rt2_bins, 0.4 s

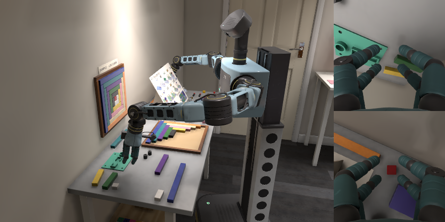R 407 -695 74, 55 7 -83, 13 -99 0, 28, tips 19 -22 131, 19 22 131, -19 22 131, -19 -22 131. L 572 294 73, 25 -6 -97, -13 99 -10, 28, tips 18 22 131, 19 -22 131, -19 -22 131, -19 23 131. Base. Camera 442 1252 675, -3 -92 -38, -100 4 -1

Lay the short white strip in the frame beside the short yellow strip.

0 132 129 116 128 128 126 191 128 128 128 128 128 128 128 128 128 128 128 128 165 185 122 141 118 80 190 128 128 128 128 128 128 128 128 128 128 128 128 128 128 128
